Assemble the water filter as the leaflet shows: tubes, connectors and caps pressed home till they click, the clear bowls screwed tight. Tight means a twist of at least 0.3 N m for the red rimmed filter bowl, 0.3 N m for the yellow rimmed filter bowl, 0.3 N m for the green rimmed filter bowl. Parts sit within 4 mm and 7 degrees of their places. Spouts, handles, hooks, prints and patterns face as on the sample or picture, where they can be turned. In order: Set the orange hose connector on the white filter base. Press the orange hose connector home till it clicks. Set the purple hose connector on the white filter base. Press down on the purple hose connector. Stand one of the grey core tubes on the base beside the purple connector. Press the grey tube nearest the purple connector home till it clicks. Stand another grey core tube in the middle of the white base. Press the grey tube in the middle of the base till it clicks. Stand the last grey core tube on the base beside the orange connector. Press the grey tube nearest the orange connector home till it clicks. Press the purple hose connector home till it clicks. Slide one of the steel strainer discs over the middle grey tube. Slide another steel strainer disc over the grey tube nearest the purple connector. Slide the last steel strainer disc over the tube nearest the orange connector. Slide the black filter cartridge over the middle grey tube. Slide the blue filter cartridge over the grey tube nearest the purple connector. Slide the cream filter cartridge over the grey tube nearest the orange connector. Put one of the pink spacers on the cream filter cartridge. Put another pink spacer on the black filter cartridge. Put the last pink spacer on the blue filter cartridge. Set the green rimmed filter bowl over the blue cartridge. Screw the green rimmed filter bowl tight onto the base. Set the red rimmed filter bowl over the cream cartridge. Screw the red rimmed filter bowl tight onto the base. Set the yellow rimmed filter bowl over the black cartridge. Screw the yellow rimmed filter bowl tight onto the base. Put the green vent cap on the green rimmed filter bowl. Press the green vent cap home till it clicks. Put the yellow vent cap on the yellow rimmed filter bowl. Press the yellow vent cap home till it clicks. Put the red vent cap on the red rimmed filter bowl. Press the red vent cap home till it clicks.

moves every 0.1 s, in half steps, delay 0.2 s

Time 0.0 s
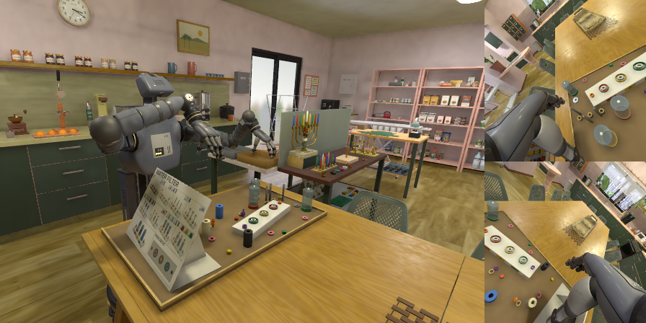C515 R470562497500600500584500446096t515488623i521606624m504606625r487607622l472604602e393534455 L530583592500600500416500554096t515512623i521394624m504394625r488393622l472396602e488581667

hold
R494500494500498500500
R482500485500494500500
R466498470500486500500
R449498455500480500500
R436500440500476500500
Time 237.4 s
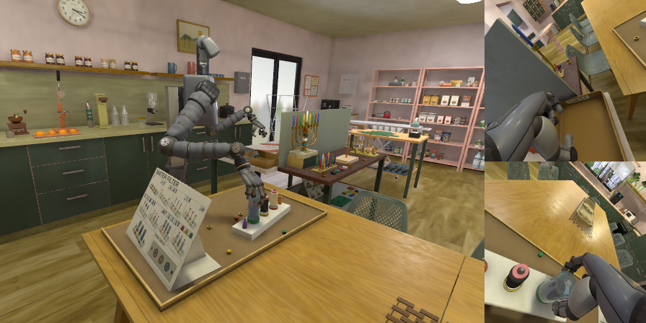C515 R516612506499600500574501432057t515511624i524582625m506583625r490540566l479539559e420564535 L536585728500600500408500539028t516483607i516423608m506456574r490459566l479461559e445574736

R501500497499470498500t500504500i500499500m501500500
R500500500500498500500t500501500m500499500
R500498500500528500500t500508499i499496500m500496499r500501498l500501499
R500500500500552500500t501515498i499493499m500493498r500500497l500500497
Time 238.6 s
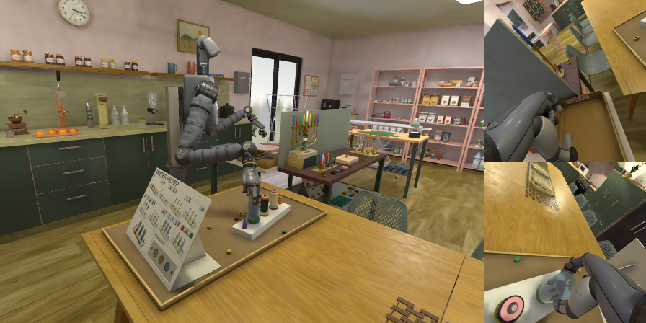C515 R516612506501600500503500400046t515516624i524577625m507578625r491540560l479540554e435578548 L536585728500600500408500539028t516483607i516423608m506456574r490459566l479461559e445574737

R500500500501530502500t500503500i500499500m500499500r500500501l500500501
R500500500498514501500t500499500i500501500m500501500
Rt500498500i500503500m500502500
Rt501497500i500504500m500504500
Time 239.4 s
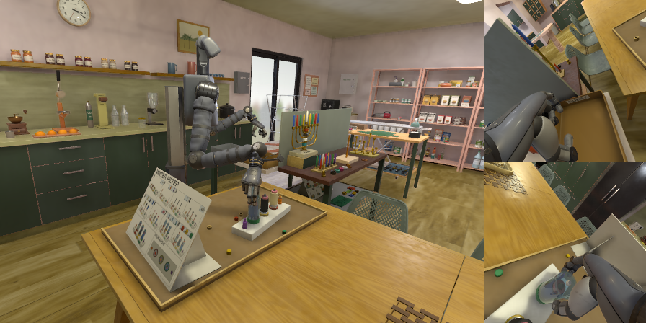C515 R516612506500600500469500405055t515512624i524582625m507582625r491540560l479540554e449583553 L536585728500600500408500539028t516483607i516423608m506456574r490459566l479461559e445574736

R498498501500448500500r500501503l501499503
R498498501500426500500r499501503l500500502
R499498498500412500500r499500502l500500502e402450448
R499500498500404500500r500500502
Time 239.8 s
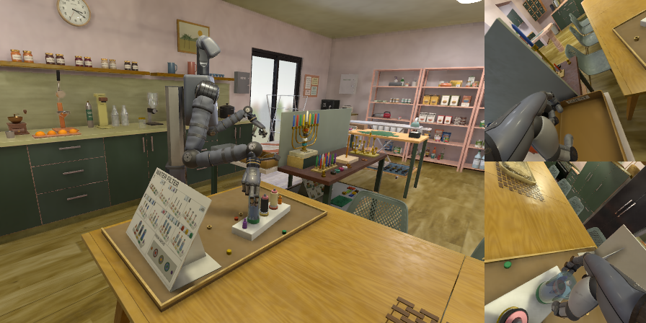C515 R516612506500600500496500400057t515511624i524583625m507583625r491540563l479539557e442581551 L536585728500600500408500539028t516483607i516423608m506456574r490459566l479461559e445574736

R500500500499404498500l500500502
R500500500501404497500r500500501
R500498500501408497500t500506500i500495500m500495500e443398419
R500498500501422497500
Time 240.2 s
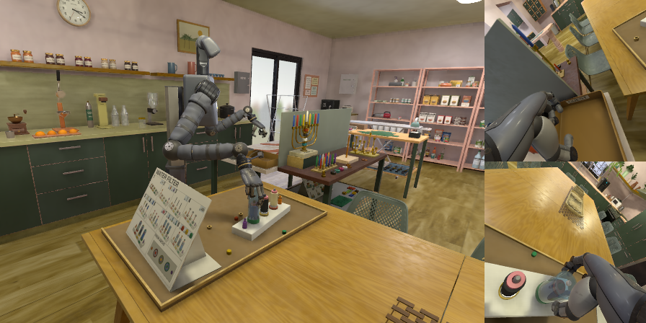C515 R516612506499600500553501415057t515511624i524583625m507583625r490540565l479539559e423569539 L536585728500600500408500539028t516483607i516423608m506456574r490459566l479461559e445574736

R501498497501444497500i500495500m500495500
R502500499502470499500t500504500i499500500m499500500
R500500500500498500500i500498500m500498500
R500500500500528500500t500510499i499495499m500496499r500500498l500501498
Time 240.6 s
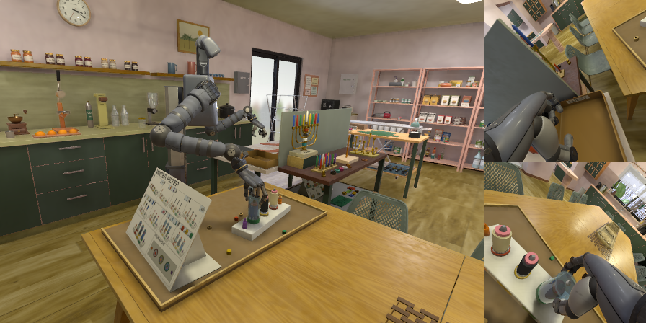C515 R516612506500600500590500457049t515515624i524579626m507579625r490540566l479539560e415550524 L536585728500600500408500539028t516483607i516423608m506456574r490459566l479461559e445574736

R501500502500552500500t501516497i500492499m500492498r500500497l501500497
R500500500500574500500t502517497i499492499m500492498l501501497
R500500500500590500500t503518497i499491499m500490498r500500497l501501497
R502500499498596501500t502517497i499490499r500500497e572592574
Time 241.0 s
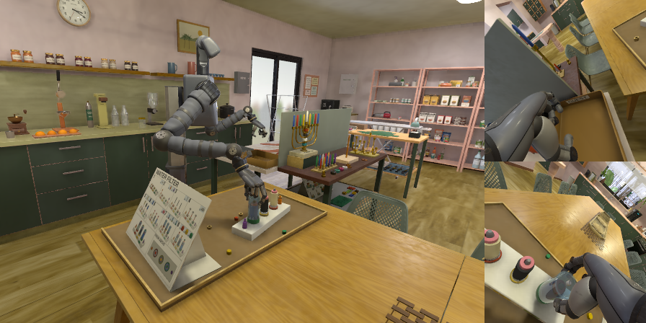C515 R516612506500600501579501438046t514517624i524578625m506578625r490540564l479539558e416556529 L536585728500600500408500539028t516483607i516423608m506456574r490459566l479461559e445574736

R502500499498598501500l500500498
R500500500499598503500i499491499r500500497l500500498e598564554
R500500500501592502500
R500498500501574502500m499492498r500501497l500501498
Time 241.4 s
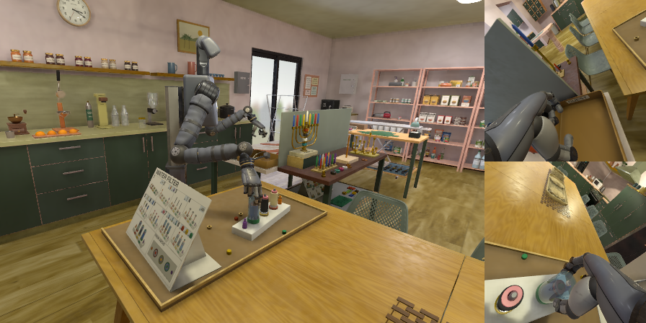C515 R516612506501600501521500402046t515517624i524577625m507577625r490540561l479540555e429575545 L536585728500600500408500539028t516483607i516423608m506456574r490459566l479461559e445574736

R500498500499552503500t502512499i499494500m500495499r500500499l500500499
R500500500498530501500t500503500i500499500m500499500r500500501l500500501
R500500500500514500500t500499500i500501500m500501500
Rt500498500i500502500m500502500
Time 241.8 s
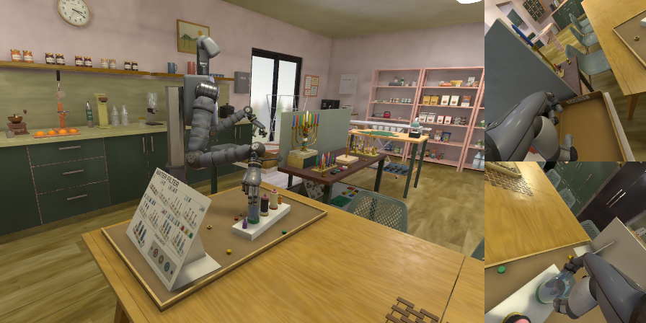C515 R516612506500600500473500404046t514516624i524577626m506577625r490541558l478540553e447583553 L536585728500600500408500539028t516483607i516423608m506456574r490459566l479461559e445574736

Rt501497500i500503500m500503500
Rt501496500i500505500m500504500r500500501
Ri500503500r500500502l501499502
Rr500499503l501499504
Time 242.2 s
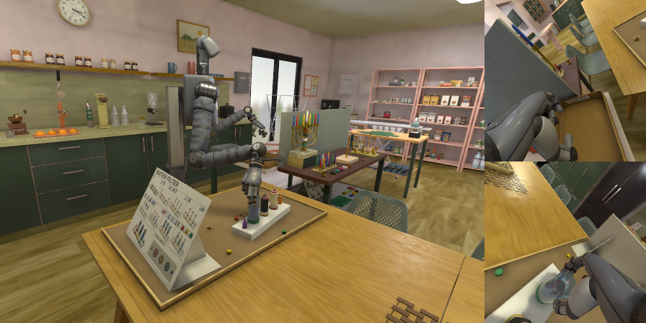C515 R516612506500600501470501405052t514513624i524580626m506580626r490541560l478540554e449583554 L536585728500600500408500539028t516483607i516423608m506456574r490459566l479461559e445574737

R500498500500484500500r500499503
R500500500500460500500r500500502l500500503e454486479
R497500499500434500500r500500502l500500502
R497500499500416500500r500500502
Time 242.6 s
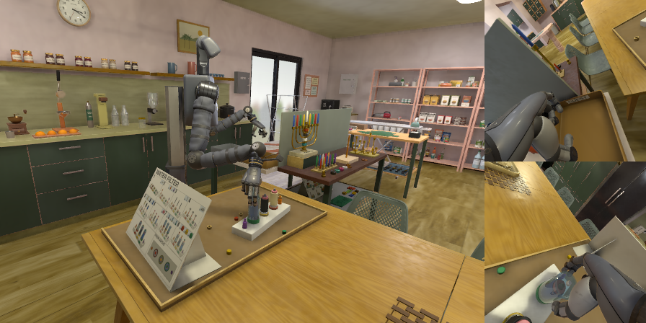C515 R516612506500600501478501402057t515511624i524583626m506583625r490540563l479539558e448583553 L536585728500600500408500539028t516483607i516423608m506456574r490459566l479461559e445574736

R497498499499406498500e399442445
R500500500499402498500
R500500500501402497500r500501501
R500498500502402499500t500502500i500499500m500498500
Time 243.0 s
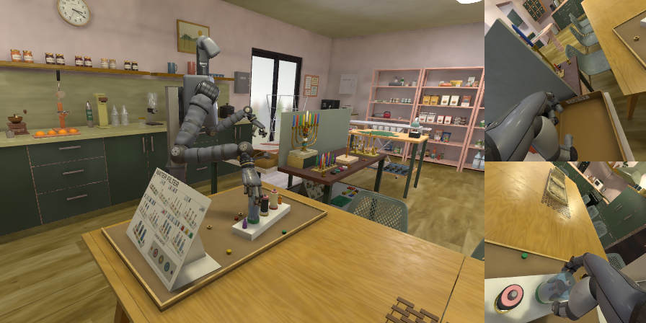C515 R516612506499600500539500408057t515511624i524583626m506583625r490540565l479539559e430575544 L536585728500600500408500539028t516483607i516423608m506456574r490459566l479461559e446574737

R500498500501414497500t500505500i500495500m500495500e457392416
R501498497501430497500t500505500m500495500e479410431
R501498497501456497500t500505500i500495500m500495500
Rt500504500i500494500m500501500
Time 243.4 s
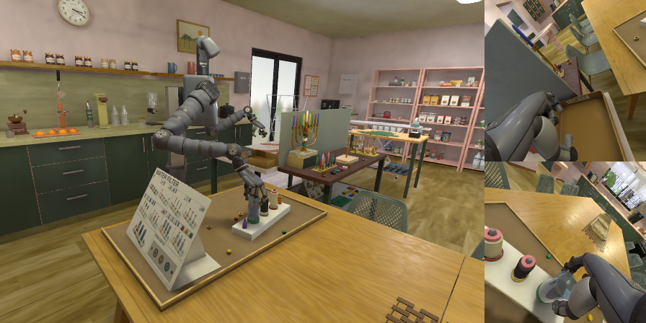C515 R516612506499600500587501451052t515513624i524580626m506580626r490540566l479539559e416555528 L536585728500600500408500539028t516483607i516423608m506456574r490459566l479461559e446574737

R501498502500514500500t500501500i500498500m500499500e499538532
R499500503500544500500t500508499i499496499m500496499r500500499l500500499
R501500502500574500500t502515498i499493499m500492498r500500497l500500497
R500500500498596501500t503518497i499491498m500491497l501500497
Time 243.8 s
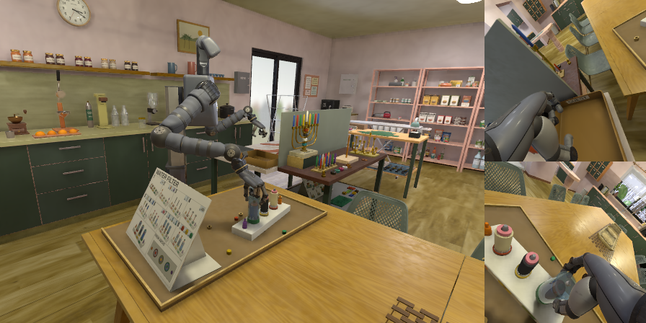C515 R516612506500600501591500459049t515515625i524577626m506579626r490540566l479539559e415551525 L536585728500600500408500539028t516483607i516423608m506456574r490459566l479461559e445574737

R500500500498608501500m500491498r500500497
R500500500498610501500t502518497i498490498m500490498r500500497l501501498e599586579
R500498500501610502500l500500498
R500498500501610502500r500500497l500500498
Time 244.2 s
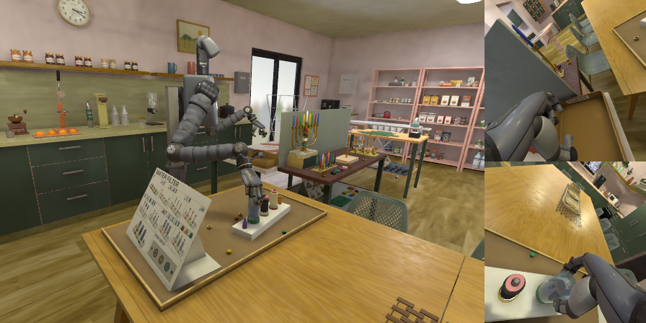C515 R516612506500600501549500413046t515517624i525577625m506577625r491540563l479539557e425573545 L536585728500600500408500539028t516483607i516423608m506456574r490459566l479461559e445574737

R500498500499596503500m500491498r499500497l500500498e610532539
R501498502499574503500t502516497i499491499m500492498
R500498500498548501500t501507499i500496499m500496499r500501500
R500498500498526501500t500499500i500501500m500501500r501500502l500500501
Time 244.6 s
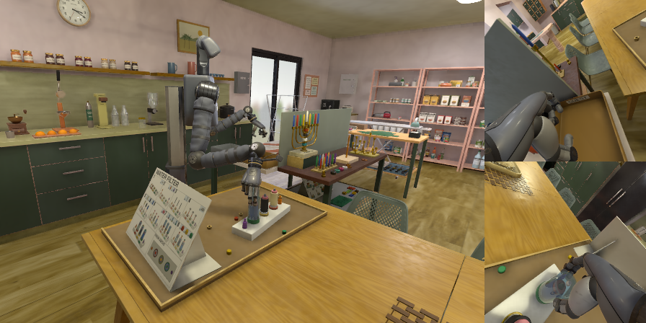C515 R516612506500600501476501403045t515517624i524577625m506577625r490540560l479540554e448584557 L536585728500600500408500539028t516483607i516423608m506456574r490459566l479461559e445574737

Rt500498500i500502500m500502500
R500498500500504500500t500497500i500503500m500503500
Rt501496500i500504500m500503500
Rt501496500i499504500m500504500r499500502l500500502
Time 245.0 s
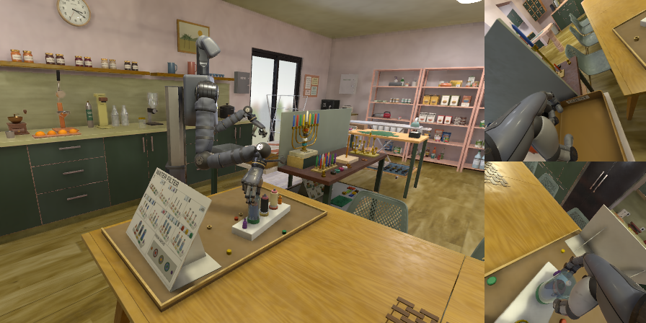C515 R516612506500600500454500411050t514515624i524579625m506579625r491540561l479540554e456585559 L536585728500600500408500539028t516483607i516423608m506456574r490459566l479461559e445574736

Rl500500503
R500500500500482500500m500501500r499500503
R500500500500456500500
R497500499500430500500r500500502l500500502e416484469
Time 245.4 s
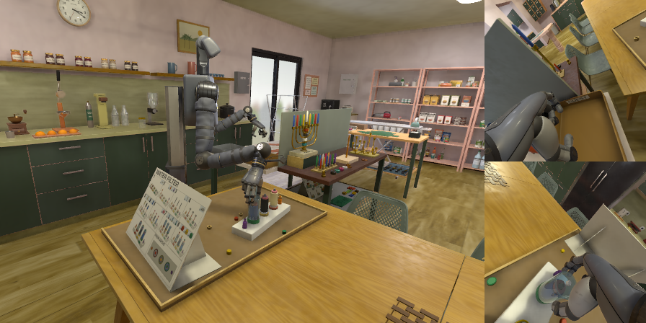C515 R516612506500600500453500412057t515511624i524583625m506583625r490540562l478540556e456585559 L536585728500600500408500539028t516483607i516423608m506456574r490459566l479461559e445574736

R497500499500408500500r500500502
R497500499500394500500
R500498500499390498500e384434434
R500498500501390497500l501499501
